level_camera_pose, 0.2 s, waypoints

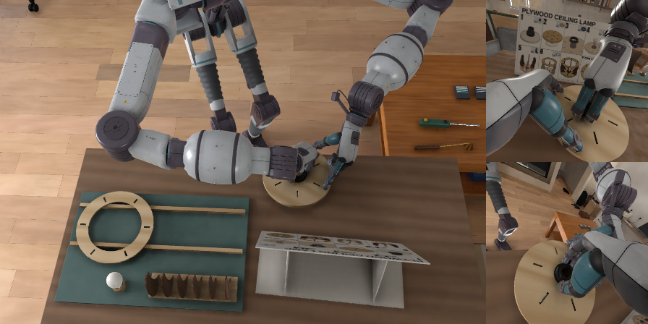R 119 1317 740, -1 100 -1, 68 1 73, 42, tips 20 26 153, 34 88 155, 9 89 154. L 189 1315 757, -63 77 -13, -20 0 98, 85, tips 22 13 152, 22 -130 153, 8 -54 93. Base. Camera 1394, -4 86 51, 100 4 0
R530829435499600499568501573042t500500500i500500500m500500500 L547829439437577487480500598085t500500500i500500500m500500500 B500500500

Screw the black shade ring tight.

R529830435500600499590500544027t503518496i498490498m500490497 L547830439437577488480500598085
